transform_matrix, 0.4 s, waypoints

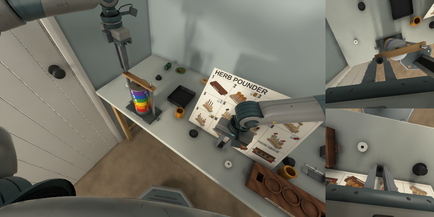R 415 -232 16, 1 0 -100, 47 88 0, 21. L 619 256 270, 0 0 -100, -61 -79 0, 21. Base. Head 8 52. Camera 130 11 624, 61 9 -79, 14 -99 0
right matrix: -0.882 0.472 0.005 0.415 0.472 0.882 -0.002 -0.232 -0.006 0.001 -1.000 0.016; gripper: 0.021
left matrix: 0.791 -0.612 -0.001 0.619 -0.612 -0.791 -0.004 0.256 0.002 0.004 -1.000 0.270; gripper: 0.021
base: 0.000 0.000 0.000
head: 0.141 0.908

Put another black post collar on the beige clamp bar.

right matrix: -0.881 0.472 0.000 0.416 0.472 0.881 -0.002 -0.232 -0.001 -0.002 -1.000 0.016; gripper: 0.016
left matrix: 0.791 -0.612 -0.001 0.618 -0.612 -0.791 -0.004 0.256 0.002 0.003 -1.000 0.252; gripper: 0.015
